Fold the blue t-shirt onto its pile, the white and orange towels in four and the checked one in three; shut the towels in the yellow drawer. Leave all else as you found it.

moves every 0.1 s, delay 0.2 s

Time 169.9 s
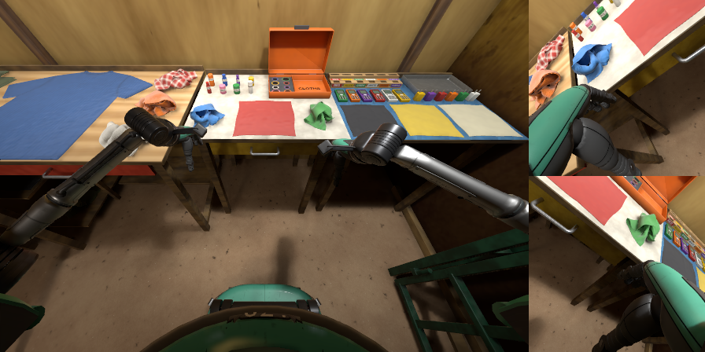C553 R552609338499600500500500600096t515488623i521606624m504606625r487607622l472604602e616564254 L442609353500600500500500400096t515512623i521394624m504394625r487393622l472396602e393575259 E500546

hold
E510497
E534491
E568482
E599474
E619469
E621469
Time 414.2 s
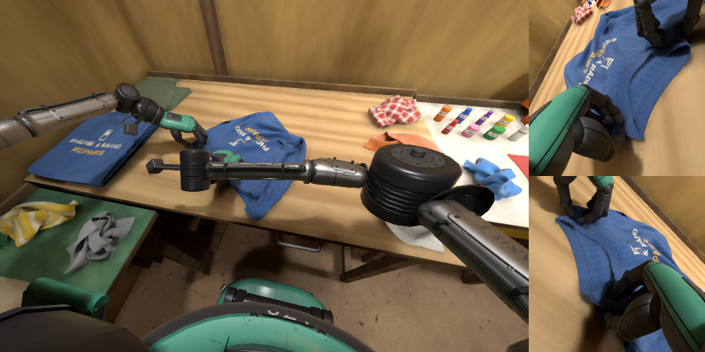C554 R466609326500600506511494599022t515530624i521566625m504568625r487565622l472567609e549557285 L436609361506600502402506479004t517457619i521441623m504434624r487435622l472433609e387541282 E511546

Rt502522491i499488496m500493498r500498500 Lt501493497i500506498m500505499r500503500l500503500
L499501499t500494498i499506498m500505499r500504500l500504500
Rt502518491i499489496m500493498l500499500 Lt501492497i499507498m500505500
Rt503518491i500488496r500498500l500498500 Li499508498
Rt503518491i500487496m501494499 Lt502489496i500510497m500504500r500503500l500502500
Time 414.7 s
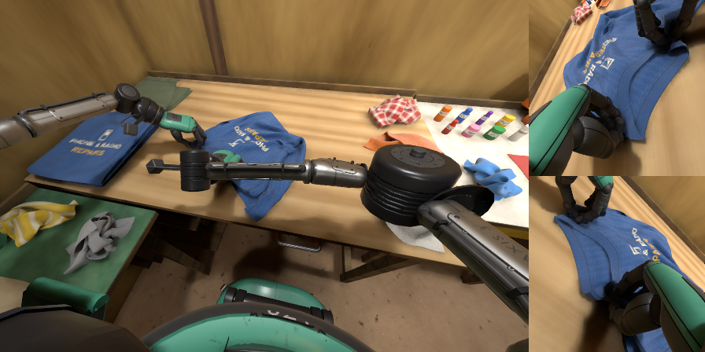C554 R467609326500600506511494599002t516545620i520560623m504563623r487562622l472564609e549557285 L436609361506600502402506479000t516452618i521443623m504440622r487440622l472438609e387541281 E511546

Rt503519490i500486495r500498500l500498500 Lt502489495i500511496m500504499r500503500l500502500
Rt503520490i499485495m500493498r500498500 Lt502487494i500513496m500505499r500503500l500503500
Rm500493498r500497500l500498500 Lt502486493i499514495m500504499r500504499l500503500
Lt503485493m500504499
Rt503521489i500484495m500493498l500498500 Lt503484491i499516493m500505498r500503500l500502500
Ri500484494r500497499 Lt503483491r500503500l500502500
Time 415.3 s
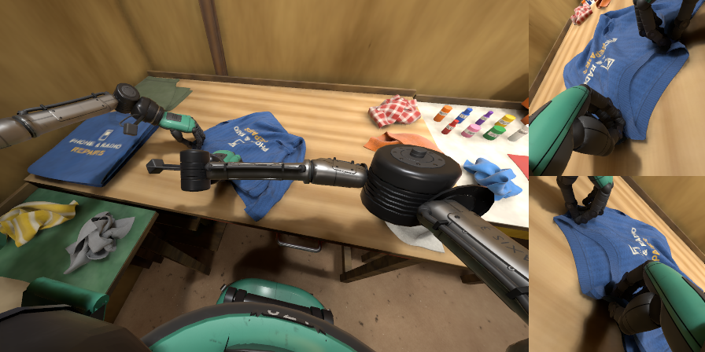C554 R467609326500600506511494599001t516545620i520560624m504562624r487560622l472561609e549557285 L436609361506600502402506479000t516450618i521443624m504445623r487443622l472442609e387541281 E511546

Rt503522488i500483494m500493497 Ll500502500
Rt503523488m501492497l500499500 Li498516494m501504499
hold
Lt499513506i498499501m500497503r501503500l500502500
Rr501497500l500499500 Lt499509506i498503501m500500503r501506500l500505500
Ri498483493 Lm500501502l500505500
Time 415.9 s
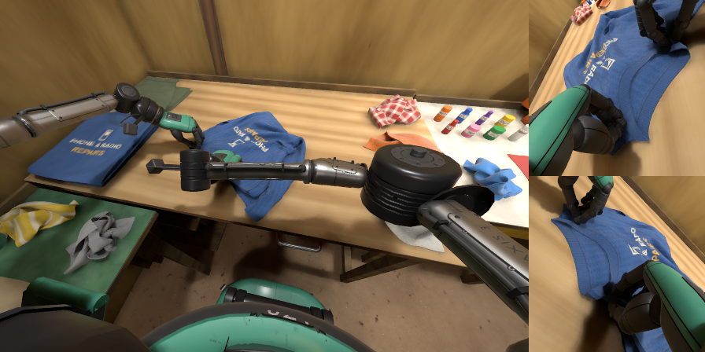C554 R467609326500600506511494599001t517545621i522560625m504561624r487559622l472559609e549557285 L436609361506600502402506479000t516448619i522444625m504447623r487446622l472445609e387541281 E511546

Lt500502502i500505500m500503501r500505499l500504500
R500501500 L499502501t500497501i500507499m500504501
R501498500500501500500r500498499 L500500501i500507498m500505500
R502495501500502500500 L501497501500499500500t501495499m500501499
R504489502500503499500i500482493 L502491502500497500500t502481493i499513495m500506497
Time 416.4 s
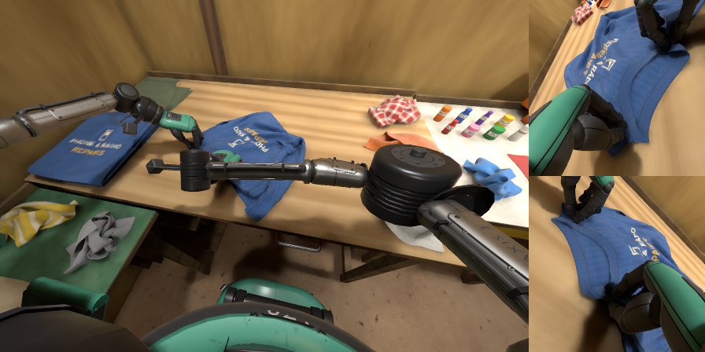C554 R467609326500600506511494599000t516545621i520560625m504560624r488558622l472558609e549557285 L436609361506600502402506479000t515457625i521447626m504450626r488453621l472451609e387541281 E511546

R505484502501504499500 L503484504500496500500t504468485i498519492m501509495
R506480502501505500500t503524487 L505480505500495499500t505463480i497523489m501512494
R507478503501505500500 L506478505500495499500t505465481
R507479503501505500500 L505479505501495499500e498491498
R504487502 L503487503t500503501i500504499m498499500r500498500l500499500
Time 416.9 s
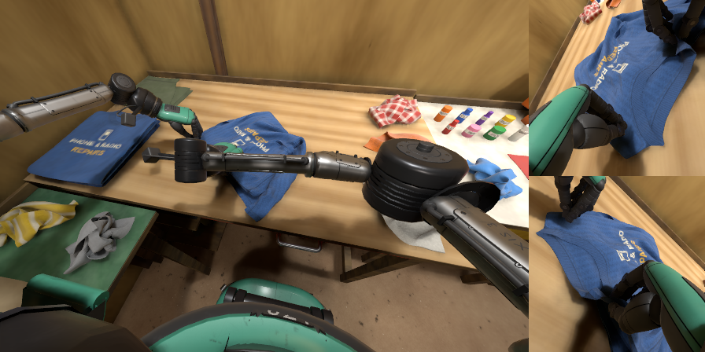C554 R469602326501600507517493598000t516545621i520560625m504560624r488558622l472558609e550555286 L438602363507600502404507473000t514452624i521447626m506451626r488453621l472451609e386539281 E511546

Lt500505500i499503499r500496500l500496500
Lt500504500i499503499
hold
Lt501491497i499506498m500502499
Lt502491497m500501499
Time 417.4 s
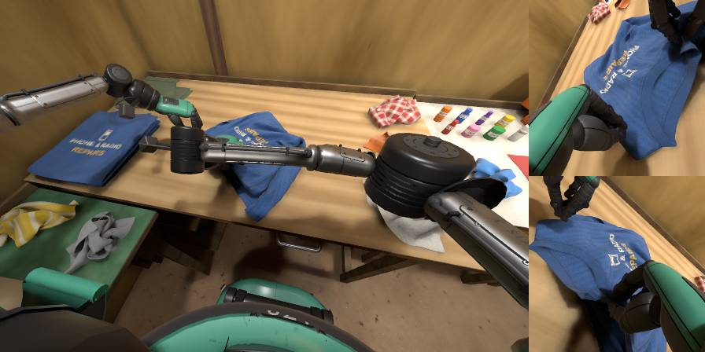C554 R471598327502600508521492597000t516545621i520560625m504560624r487558622l472558609e550553286 L439597364507600503405508470000t514458625i521449626m504450625r488450621l472447609e386537280 E511546

Lt501496498i500501499m500500499
Lt501499499i501500500
hold
Lt501496499i500501500m500501500
Lt501496499
hold
Lt501497499i500501499
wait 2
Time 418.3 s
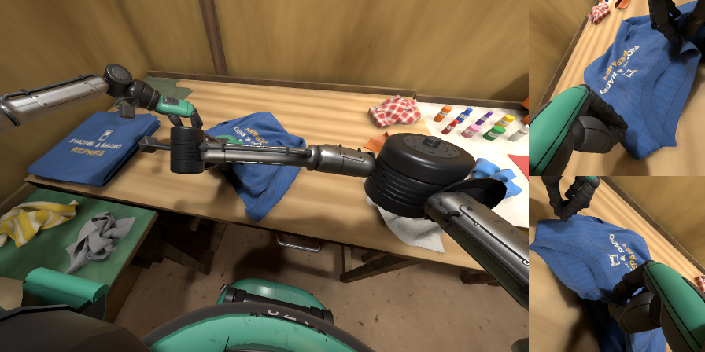C554 R471598327502600508521492598000t516545621i520560625m504560624r487558622l472558609e550553286 L439597364507600503405508470000t514457624i521449626m504450625r488449621l472447609e386537280 E511546

Lt501496498i500502499
Lt501497499
Lt500503500i500497500m500495500r500495501l499495501
L501501499500500501500t500515501i501486501m500489500r499485501l498486501
L501502498t500523501i501477501m500480501r500482500l500480500
L501502498499501502500t500523500i499484500m500485500r500480500
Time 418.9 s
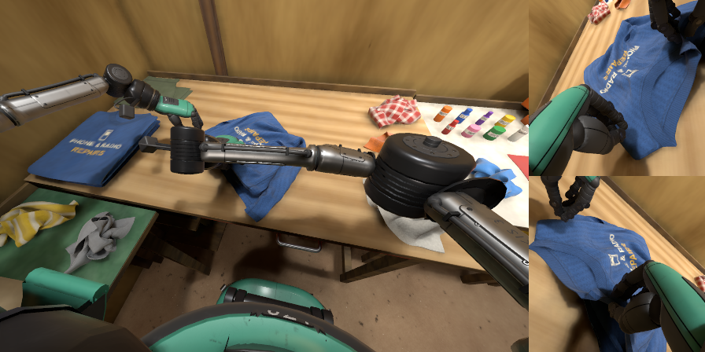C554 R471598327502600508521492598000t516545621i520560625m504560624r487558622l472558609e550553286 L439598364507600503405508470000t514458624i522447626m504448625r487447622l472444610e386537280 E511546

L501502498t500514500i499488499m500487500r501488499l501490499
L501502499499500502500m500492500r500493500l501493499
L501502498t501502500
L502501498500501501500t501500500i499499500r500499500
L501502498500501502500
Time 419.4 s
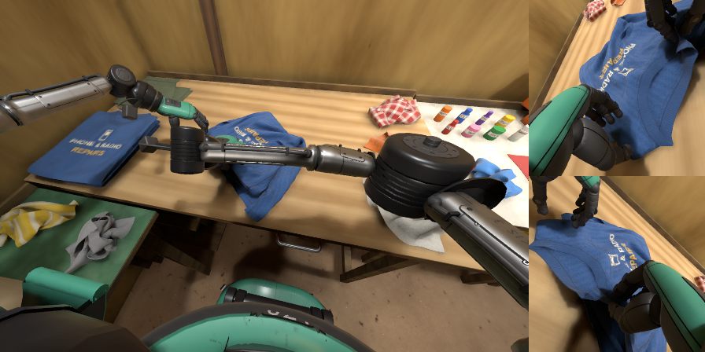C554 R471598327502600508521492598000t516545621i520560625m504560624r487558622l472558609e550553286 L439599363504600501405504470041t514482624i522425625m504427625r488425622l472424609e386537281 E511546

L501502498
L501502498499500501500
L501502498499500501500
L501502498499501502500
L501501499
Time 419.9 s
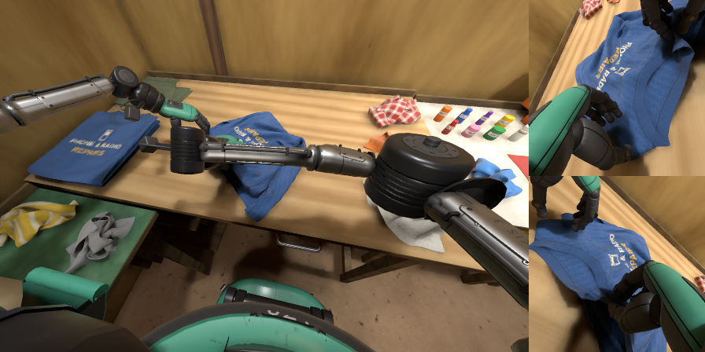C554 R471598327502600508521492598000t516545621i520560625m504560624r487558622l472558609e550553286 L440600362502600500404502471042t515482624i521425626m504425626r488424622l472422609e386537281 E511546

L501500500
hold
hold
L500502499
L500505499
L500510500
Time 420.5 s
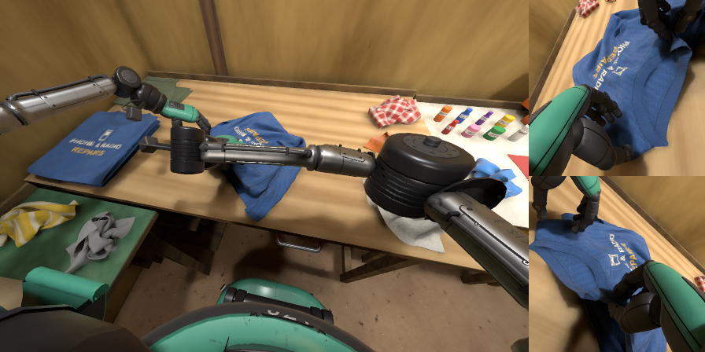C554 R471598327502600508521492598000t516545621i520560625m504560624r487558622l472558609e550553286 L440601362500600500404500472042t515482624i521425626m504425626r488424622l472422609e387537281 E511546

L500513500
L500515500
L500514500
L500511500
L500507499
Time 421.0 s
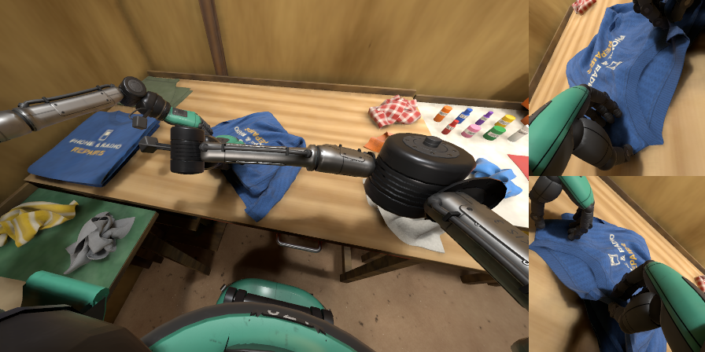C554 R471598327502600508521492598000t516545621i520560625m504560624r487558622l472558609e550553286 L440607362500600500404500472042t515482624i521425626m504425626r488424622l472422609e387539282 E511546

L499506499m500499500
L499506499
hold
Li501499500
hold
Lm501498501
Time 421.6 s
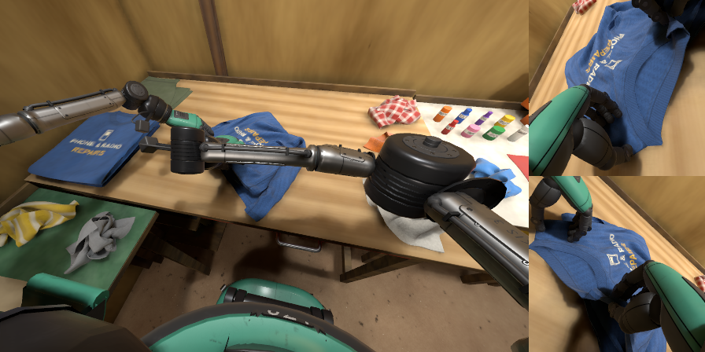C554 R471598327502600508521492597000t516545621i520560625m504560624r487558622l472558609e550553286 L441608362501600501404502472042t515482624i521425625m504425625r488424622l472422609e388540283 E511546

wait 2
L498505499500500497500
L498505498501500494500m500498502
L498505498501500495500i500499501r500499500
hold
L500504499m499498501
Li499500500
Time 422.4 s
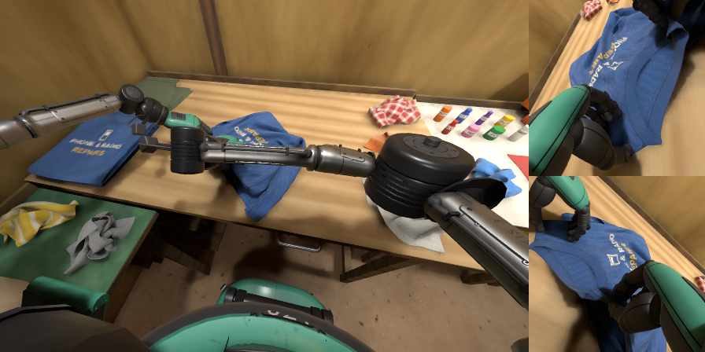C554 R471598327502600508521492598000t516545621i520560625m504560624r487558622l472558609e550553286 L440609362508600503405508471042t515482624i522424625m504425626r488424622l472422609e387541281 E511546

Lt500498500i499502500m500501500r500503500l500502500
Lt501496499i500504499m500502499r500508500l500508500
Lt501491499i500507499m500503499
Lt501488498i500508498m500504499
Lt501488498i500508499m500504500
Lt501484496i500510498m500506499r500503500l500502500
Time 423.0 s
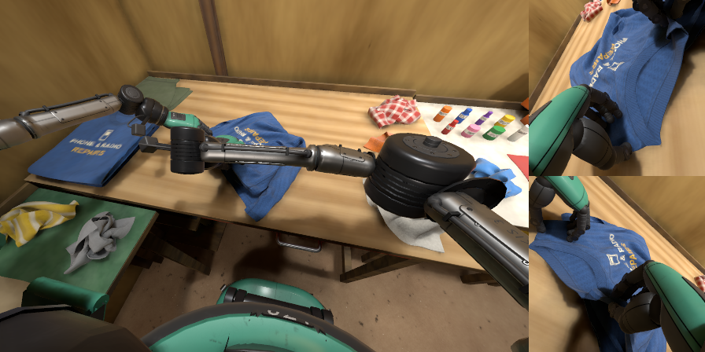C554 R471598327502600508521492597000t516545621i520560625m504560624r487558622l472558609e550553286 L440609362508600503405509471036t515478624i521427625m504426625r488430622l472428609e387541281 E511546

Lt501486496i500510498m500506499r500503500l500503500
Lm500506499r500504500l500504500
Lt500496499i500506499m500505500r500504500l500504500
Lt500499501r500504500l500504500
Lt500498500i500503500m500504500r500504500l500503500
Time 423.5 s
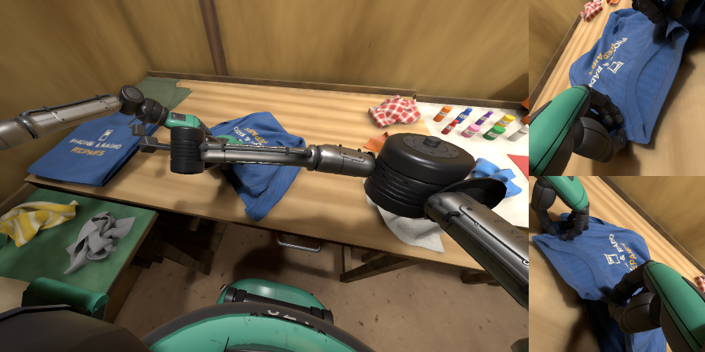C554 R471597327502600508521492598000t516545621i520560625m504560624r487558622l472558609e550553286 L440609362508600503405509471008t517459619i521439623m504433623r488434622l472432609e387541281 E511546

Lt500497500i500503500m500505500r500504500l500503500
Lt500494498i500504499m500505499r500504500l500503500
Lt500494498i500505499m500505499r500504500
Lt501491496i499507498m500506499l500503500
Lt501488495i499508497r500503500
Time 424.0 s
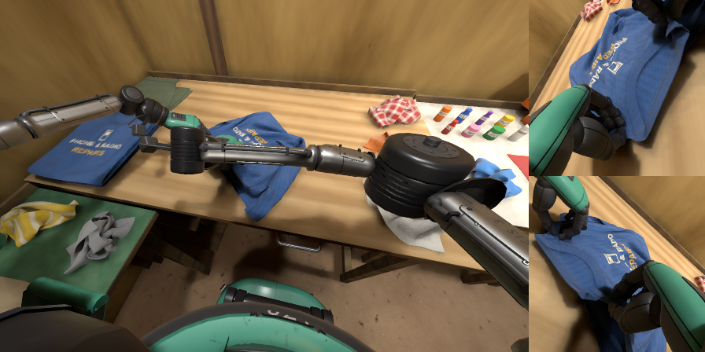C554 R471597327502600508521492598000t516545621i520560625m504560624r487558622l472558609e550553286 L440609362508600503405509472002t517457620i521443623m504438624r488439622l472438609e387541281 E511546

Lt502485493i499511496m500505499r500503500l500502500
Lt502483493i500512496m500505499l500502500
Lt502481491i500514495m501506498r500503499
Lt502480490i499515494m501506498r500504499l500502500
Lt502479489i498516494m501507498l500503500
Lr500503500
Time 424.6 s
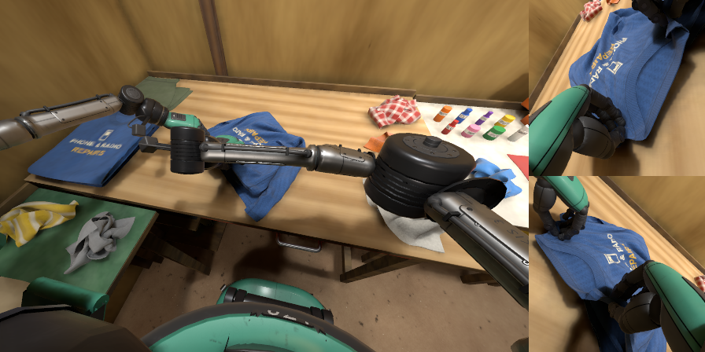C554 R471598327502600508521492598000t516545621i520560625m504560624r487558622l472558609e550553286 L440609362508600503405509472000t517456620i522443624m504442623r487443622l472442609e387541281 E511546

Lt503478489i500517494m500507498
Li500517493m500508497r500502500l500501500
Lt503477488i500518493r500503500l500501500
Lm500509497l500502500
hold
Lt503480490i498516493r500502499
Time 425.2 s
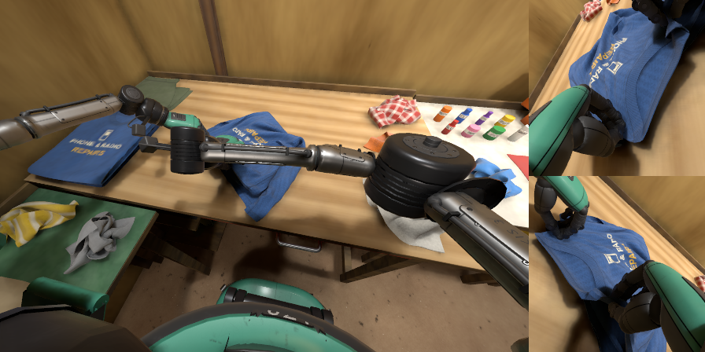C554 R471598327502600508521492598000t516545621i520560625m504560624r487558622l472558609e550553286 L440609362508600502405509472000t516452620i520446624m504443624r487446622l472445609e387541281 E511546

Ll500501500
Lm501509496r500502500l500501500
R500499500 L499502500t504480489i502518492
R501497500500501500500 L500499501500499500500l500501500
R502494501 L501492502500498500500
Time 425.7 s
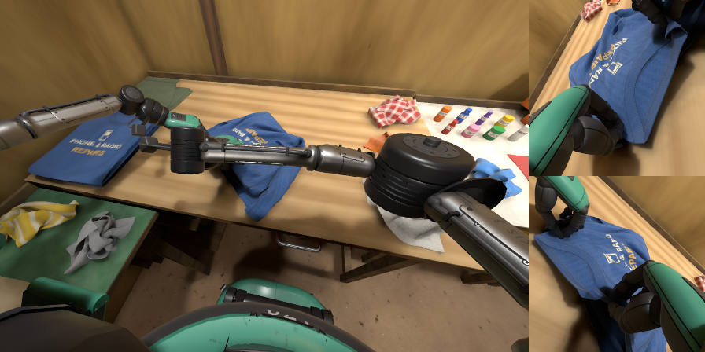C554 R471597327502600508521492597000t516545621i520560625m504560624r487558622l472558609e550553286 L440609362508600503405509472000t515451620i516444625m503444625r487448622l472447609e387541281 E511546

R503492501500502500500 L502485503500496500500
R505489501500503500500 L503478503500495500500
R506487501501503500500e502490503 L504474504500495500500
R506487501501503500500e502486504 L505473505500495500500i503519492
R505487501500503499500e502486503 L505473505500494499500e498490499
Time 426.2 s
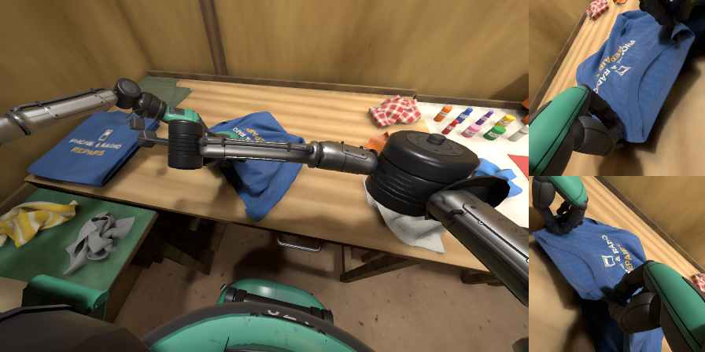C554 R472594328502600508524492597000t516545621i520560625m504560624r487558622l472558609e551552286 L441603363508600503406509467000t515451620i517444625m503444625r487449622l472448609e386539280 E511546

R505487501500503499500e501487502 L504474504500495499500
R505488500500503500500m500492497e502487502 L503476504500495499500r500501499
R504490500500502500500e502488502 L503482503500496500500m502510496
R503493501500502500500e501489502 L502487502500497500500
Rr500498499e500492501 L501493501
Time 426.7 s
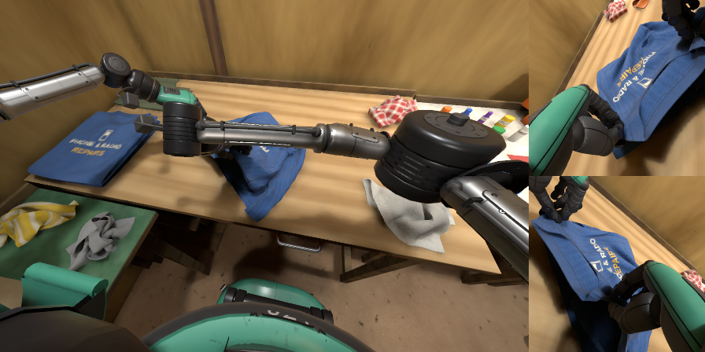C554 R475588328503600509529491595000t516545621i520560625m504560624r487558622l472558609e552545288 L443589365509600504410510458000t515451620i517444625m503444625r487449622l472448609e385535279 E511546

R500499500l500499500 L500497501t503479489
hold
hold
Lm500511495
Rr500498500 Lt503479488i503520491l500501500
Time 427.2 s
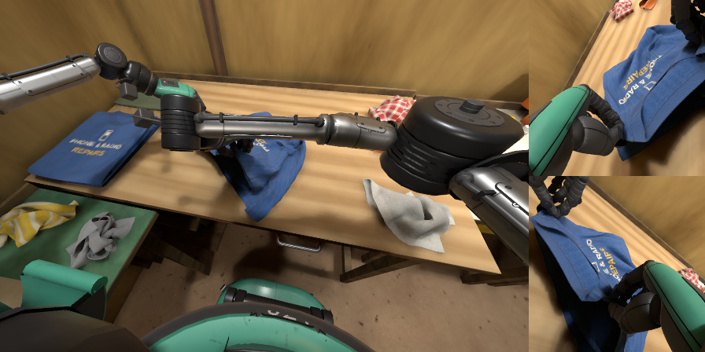C554 R476586329503600509530491595000t516545621i520560625m504560624r487557622l472557609e552542289 L444586366509600504411510456000t516451620i517444625m504443626r487450621l472448609e385534279 E511546

Lr500501500
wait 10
R503496501501499500500 L502496500501499500500
R506491503 L503491501501498499500
R510484506502498500500e511482502 L506484502502497498500
R513478509503496499500e515475502 L508478503502495498500
R516473511504495499500e519478500 L510474503502494498500
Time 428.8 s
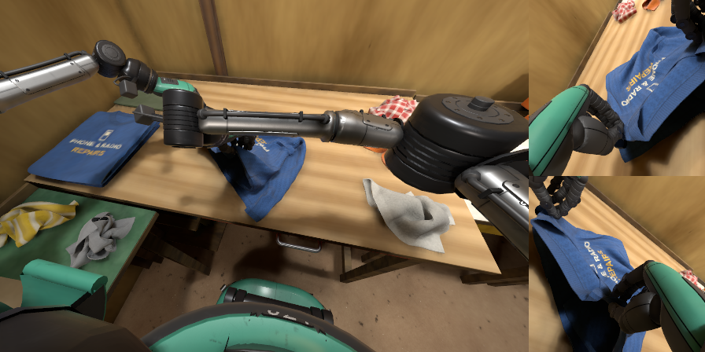C554 R477583330503599510529490595000t516545621i520560625m504560624r487557622l472557609e554541289 L445583366510599505412511454000t515451620i517444625m503444626r487451621l472449609e385534279 E511546

R517471511504495500500e522484498 L511471504503494497500
R518471511504495500500 L511471504503493497500
R518471512504495499500 L511471504503493497500
R518470512504495499500 L511470504503493497500
R518470512504495500500 L511470504503494497500
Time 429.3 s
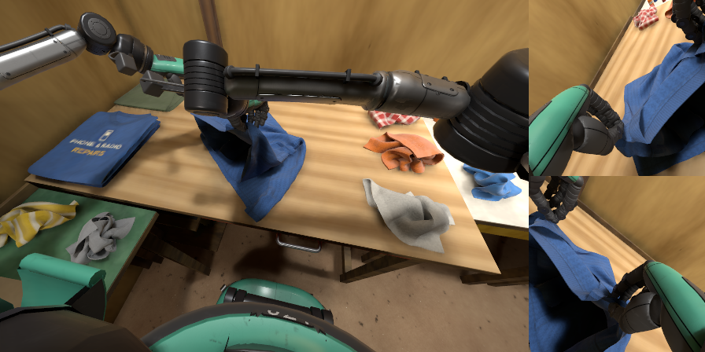C554 R486569336502598518520482596000t516545621i520560625m504560624r487557622l472557609e564531289 L450569369514598511419518445000t515451620i517444625m503444626r487451621l472449609e384531278 E511546

R518471512504494500500 L511471504502494497500
R518471512504494500500e521486493 L512471504502493497500
R518470512504495499500e517490494 L511470504503493497500
R518470512504495499500e517496494 L511470504503493497500
R518471512504495500500 L511470505503493497500
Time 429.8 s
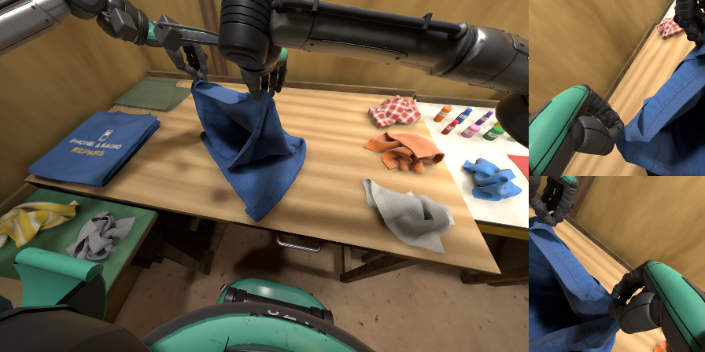C554 R495553343501597525510475596000t516545621i520560625m504560624r487557622l472557609e575525286 L457553371518597518427525436000t515451620i517444625m503443626r487451621l472449609e385529279 E511546

R518471512504495500500 L511471504503494497500
R519471512504495500500 L511471504503494497500
R518470512505495499500 L511471504503493497500
R518470512505495499500 L511470504503493497500e505489505
R518470511504495500500 L510470503503493497500e506488504
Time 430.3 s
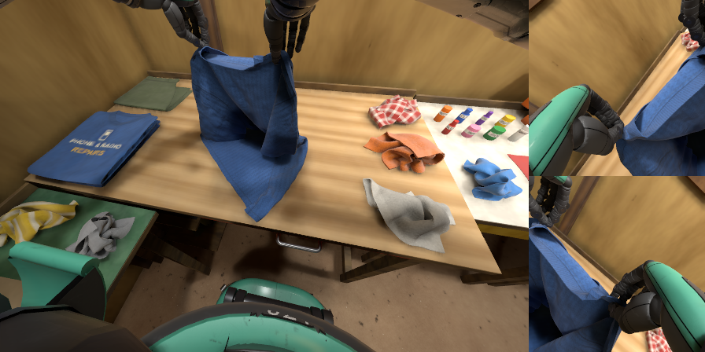C554 R505537350499595532501468595000t516545621i520560625m504560624r487557622l472557609e583522282 L463537374521595525437532429000t515451620i517444625m503443626r487451621l472449609e387525281 E511546

R516469508504495500500 L509469501503494497500e505488502
R514470505504495500500 L508470499504494497500
R510468501505497500500 L506468496504496497500
R507465497506498501500e506487493 L504466492505498497500
R504465493506499501500i500481493 L502465489505498497500
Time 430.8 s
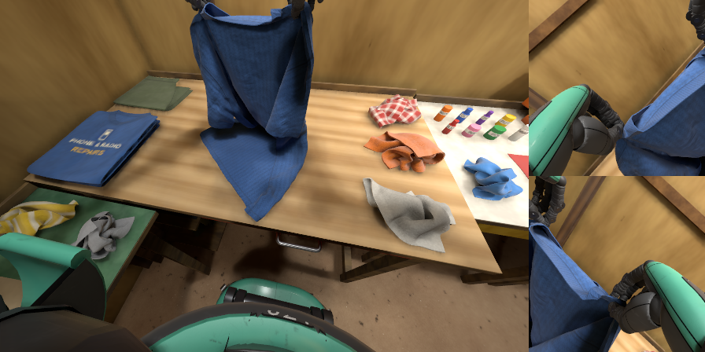C554 R513521355496592539492461592000t516545621i520560625m504560625r487557622l472557609e589518278 L468521375523592533448540425000t515451620i517444625m503443626r487451621l472449609e390519283 E511546

R503465491507499501500 L501464488506498497500
R504466491506499500500 L501466488505498497500
R504466493506499501500t502525487r500498499 L502466489505498497500
R504465493506499501500 L502465489505499497500
R504465492506499501500m500491496e501487494 L502465488505499497500
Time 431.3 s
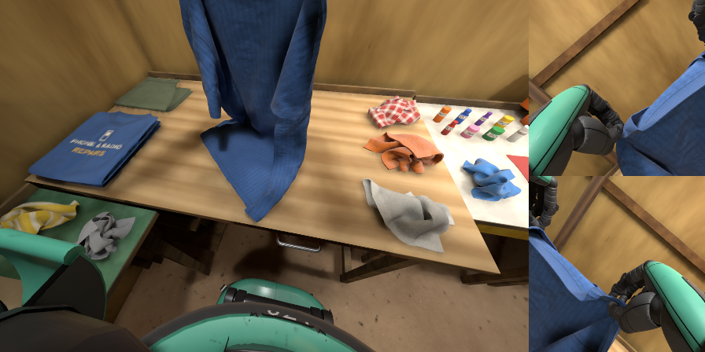C554 R516503352494587549490450586000t518545621i523560625m504560625r487556622l472557609e591513276 L469503370527587542453550427000t515451620i517444625m503443626r487451621l472449609e390516282 E511546

R503464491506499501500l500499500e501486493 L502465488505498497500e502490498
R503465491506499501500i497480492e500487494 L502465488505498497500
R504465492506499500500 L501464488506498497500
R505466492506499500500 L501466488505498497500
R504465492506499501500 L502466489505498497500
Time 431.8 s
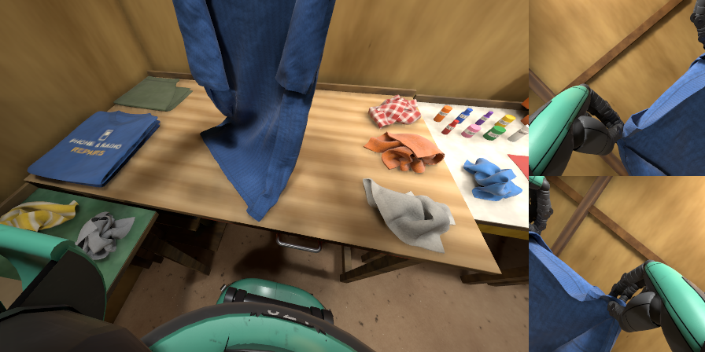C554 R517484348491581558490441580000t517546621i522561626m503560625r487555622l472556609e591505272 L470484364530581551458559431000t515451620i517444625m503443626r487451621l472449609e391511281 E511546

R503465492506499501500 L502465489505498497500
R503465492506498501500 L502465488505498497500
R503466491506498501500 L502465488505499497500e505486497
R504466491507499501500 L502465488506499497500
R504465492507499501500e497486493 L502465488506498497500
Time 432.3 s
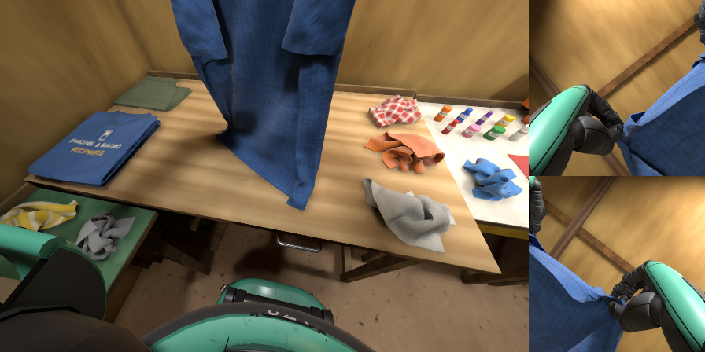C554 R519465344489574566489433573000t517546621i520561626m503560625r487555622l472556609e590500270 L471465358532574559464567435000t515451620i517444625m503443626r487451621l472449609e394506282 E511546

R504465492506499501500 L501466488505498497500
R504466492506499501500 L502466488505498497500
R504469493506499501500 L502469489505498498500
R503472493505499500500 L501472491505498498500
R502479495504500500500 L501479493504499498500
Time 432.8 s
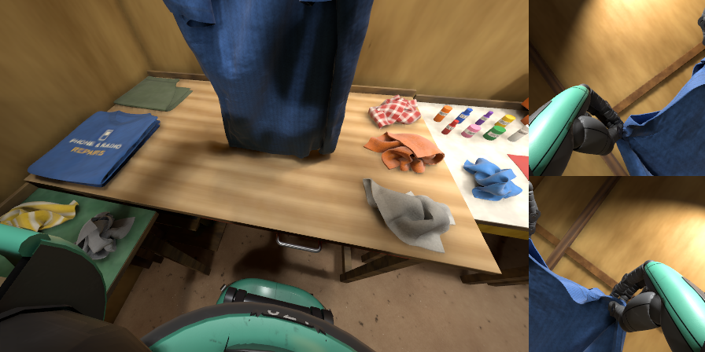C554 R521446341486566574488425565000t517546621i520561626m503560625r487555622l472556609e588494267 L472446352534566567470575441000t515451620i517444625m503443626r487451621l472449609e397498281 E511546

R501486496 L500487496
R501494499 L500494498
hold
hold
hold
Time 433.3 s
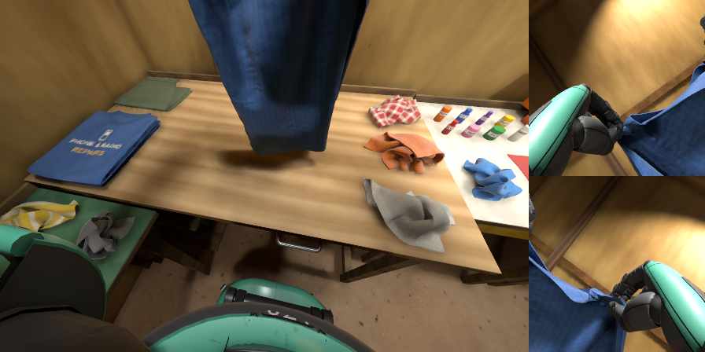C554 R522438339486563577488422561000t517546621i520561626m503560625r487555621l472556609e586490266 L472438349535562570472578444000t515451620i517444625m503443626r487451621l472449609e400495281 E511546

hold
hold
L500499500
hold
L500499499
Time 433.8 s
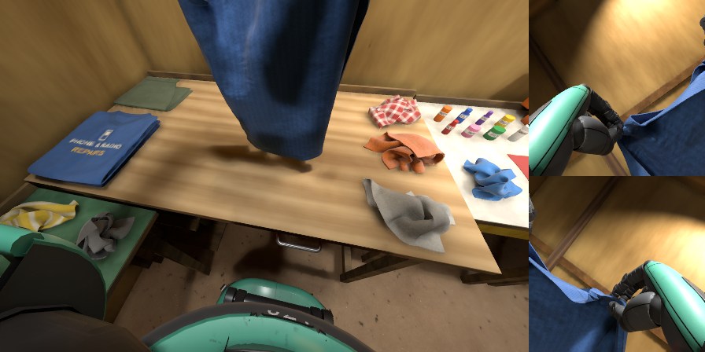C554 R522439339486562577488422561000t517546621i520561626m503560625r487555621l472556609e586490266 L472438349535562570472578444000t515451620i517444625m503443626r487451621l472449609e400495281 E511546

hold
L499499499
hold
E500498
E500481
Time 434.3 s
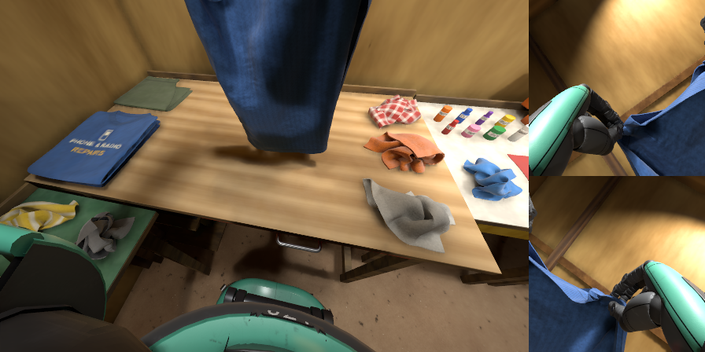C554 R522439339486562577489422561000t517546621i520561626m503560625r487555621l472556609e586490266 L472438349535562570472578444000t515451620i517444625m503443626r487451621l472449609e400494281 E511546

E500452
R500499499 E500421
E500401
E500400
E500420
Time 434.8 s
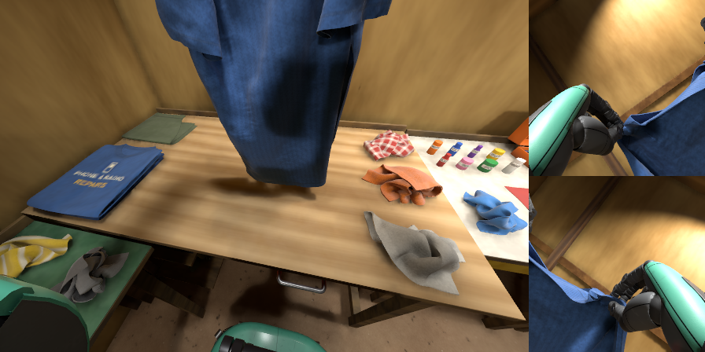C542 R522443337486562577489422561000t517546621i520561626m503560625r487555621l472556609e586495264 L472443347535562570472578444000t515451620i517444625m503443626r487451621l472449609e400499279 E511534

hold
hold
hold
hold
hold
